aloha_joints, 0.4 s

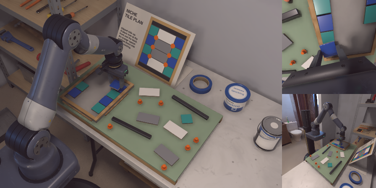R joints -5 48 81 0 51 -1, 553 46 855, 1 0 -100, -12 99 0, 47. Torso joints 491. Base. Camera -158 -632 1917, 52 39 -76, 60 -80 0
[-0.094, 0.835, 1.412, -0.005, 0.887, -0.021, 0.43, 0.491, 0.000, 0.000, 0.000]

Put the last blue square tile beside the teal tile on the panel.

[-0.288, 0.859, 1.405, -0.002, 0.869, 0.248, 0.35, 0.491, 0.000, 0.000, 0.000]
